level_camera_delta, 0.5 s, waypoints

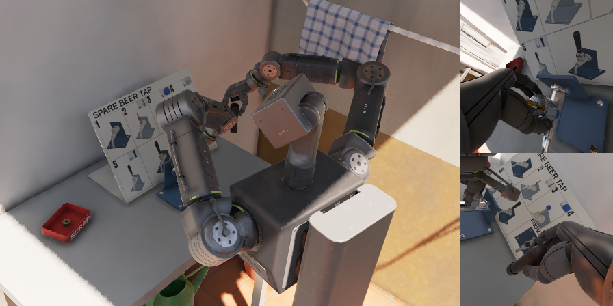R 74 910 1426, 0 100 0, -97 0 23, 20, tips 13 22 104, 21 56 105, 4 55 105, -9 36 47, -19 35 43. L -67 1009 1270, -1 100 0, 99 1 17, 41, tips 12 -12 105, 20 -66 106, 6 -66 106, -8 -33 56, -18 -33 50. Base. Camera 1130, 4 60 80, 100 -6 0

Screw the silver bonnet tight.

R500500500500500500485t500512497i499493498m500495498r500500500l500500500 L500501500500524500478t500494499i500509500m500507500r500500500l500501499 B500500500
